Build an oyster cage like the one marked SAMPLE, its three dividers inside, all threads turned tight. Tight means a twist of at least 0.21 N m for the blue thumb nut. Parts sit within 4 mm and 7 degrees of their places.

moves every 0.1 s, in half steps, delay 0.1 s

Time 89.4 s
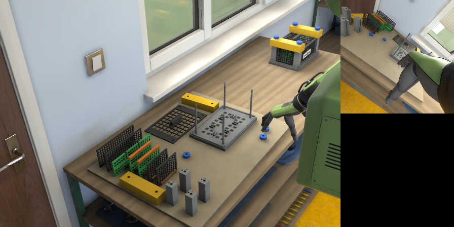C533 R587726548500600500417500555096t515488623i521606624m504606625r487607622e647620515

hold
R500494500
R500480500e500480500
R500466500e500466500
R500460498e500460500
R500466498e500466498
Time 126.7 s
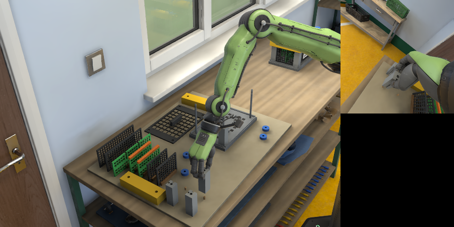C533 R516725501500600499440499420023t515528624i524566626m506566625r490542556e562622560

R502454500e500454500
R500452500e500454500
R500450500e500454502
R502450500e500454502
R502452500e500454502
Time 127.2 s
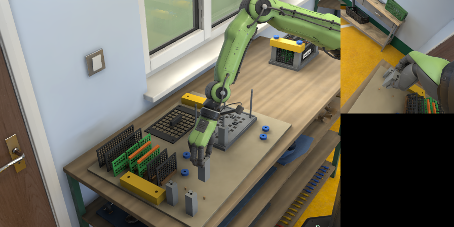C533 R516712501500600499440499420023t515528624i524566626m506566625r490543556e562610560

R502456500e499456498
R502468500e499464494
R500484500
hold
hold
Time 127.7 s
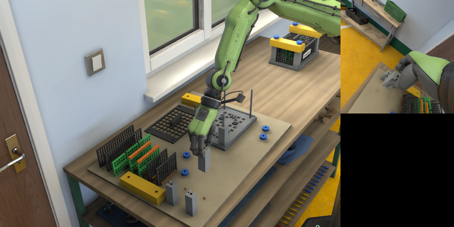C533 R516704502500600500439500421023t515528624i524566626m506566625r490543556e562603559

hold
hold
hold
B496500500
B488500500
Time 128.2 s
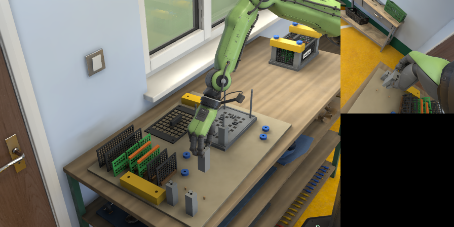C533 R516705502500600500439500421023t515528624i524566626m506566625r490543556e562603559

B477500500
B466500501
R507494506 B456500501
B448500501
B441500500
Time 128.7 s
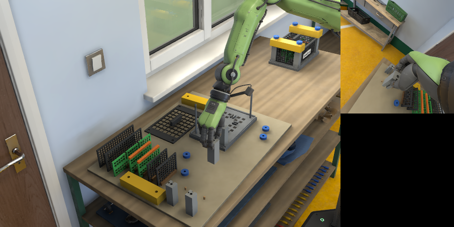C533 R528705516500600500439500420023t515528624i524566626m506566625r490543556e574603574

B436500501
B432500501
B430500501
B430500501
B433500501
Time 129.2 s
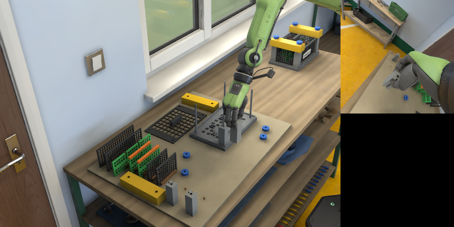C533 R551704543500600500440500420023t515528624i524566626m506566625r490543556e596603601

B438500500
B443500500
B451500500
B460500501
B471500500
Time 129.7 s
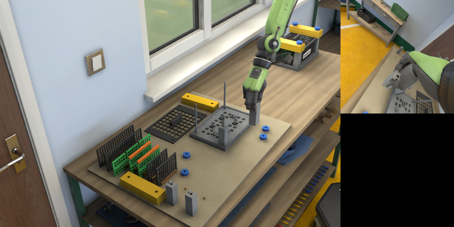C533 R569704565500600500440500420023t515528624i524566626m506566625r490543556e614603622

B481500500
B491500500
hold
hold
hold
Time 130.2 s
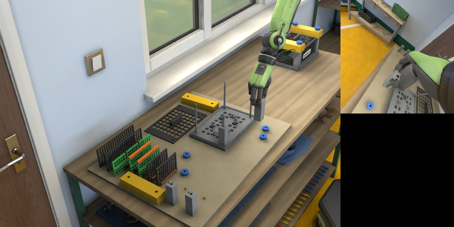C533 R572704569500600500440500420023t515528624i524566626m506566625r490543556e617603626

hold
hold
R502496500
R500488500e500488500
R500480500e500480500
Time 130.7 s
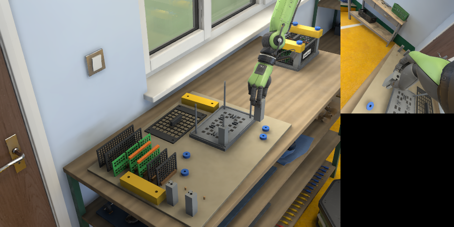C533 R572704569500600500440500420023t515528624i524566626m506566625r490543556e617602626

R500482500
hold
hold
hold
hold
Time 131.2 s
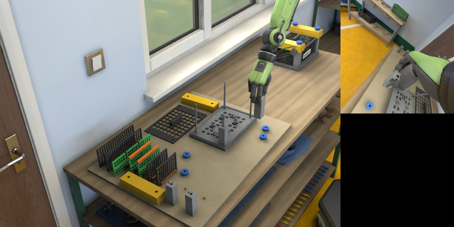C533 R571702569500600500440500420023t515528624i524566626m506566625r490543556e617600626

hold
R501494513502490499500
R499490529505478497500
R495488544505466497500
R495486552505456497500
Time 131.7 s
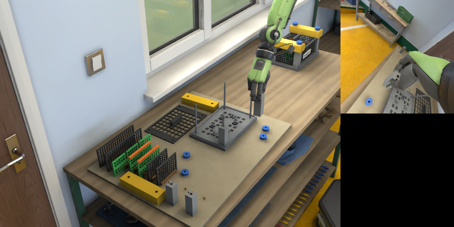C533 R571700574501600502452503413023t515528624i524566626m506566625r490543556e616601633

R498486557504450499500
R501486556502446499500t501516495i499491497
R503488556500446498500t501518494i499490497m499493497
R502490558500442498500t501520494i498489497m499491497
R504494561500440500500t502520494
